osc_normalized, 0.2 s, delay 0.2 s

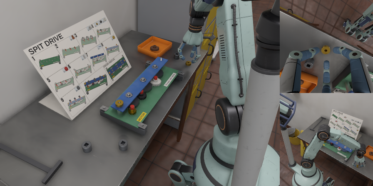R 249 -394 906, -1 1 -100, 7 100 1, 43, tips 0 -30 146, 26 14 146, -25 15 146. Base. Camera 9 547 1499, 36 -65 -67, -87 -50 1

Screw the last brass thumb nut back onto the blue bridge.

[0.001, -0.003, -0.067, 0.000, 0.000, 0.000, 0.39, 0.000, 0.000, 0.000, 0.000, 0.000, 0.000, 0.000, 0.000, 0.000, 0.000, 0.000, 0.000]
